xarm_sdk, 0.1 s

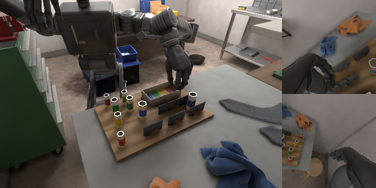R 436 -15 337, 0 0 -100, 100 0 0, 96, tips 15 -12 123, 21 106 124, 4 106 125, -13 107 122, -28 104 102. L 546 377 134, 4 1 -100, -92 -40 -4, 13, tips 15 -32 124, 23 -61 125, 6 -61 125, -10 -40 66, -22 -39 59. Camera 1013 225 467, -79 5 -61, 8 100 -2
right.set_servo_cartesian([436.3, -14.9, 337.3, -179.9, 0.1, 90.0])
right.set_gripper_position(850)
right.move_thumb(14.9, -12.0, 123.1)
right.move_index(21.1, 105.6, 124.2)
right.move_middle(3.9, 106.3, 125.3)
right.move_ring(-12.6, 106.7, 121.6)
right.move_little(-28.2, 104.3, 102.2)
left.set_servo_cartesian([546.3, 377.1, 134.3, -177.8, -0.2, -66.7])
left.set_gripper_position(119)
left.move_thumb(15.0, -32.4, 124.4)
left.move_index(23.5, -60.9, 125.5)
left.move_middle(6.0, -60.8, 125.0)
left.move_ring(-9.9, -40.3, 65.8)
left.move_little(-21.7, -39.2, 59.4)

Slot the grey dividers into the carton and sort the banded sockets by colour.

right.set_servo_cartesian([436.6, -15.2, 337.1, -179.9, 0.0, 90.0])
left.set_servo_cartesian([546.7, 376.7, 130.2, -177.9, -0.2, -66.7])
left.set_gripper_position(120)
left.move_thumb(15.3, -32.7, 124.7)
left.move_index(24.0, -61.4, 125.2)
left.move_middle(6.0, -61.0, 125.1)
left.move_ring(-9.9, -40.3, 65.9)
left.move_little(-21.5, -39.3, 59.4)
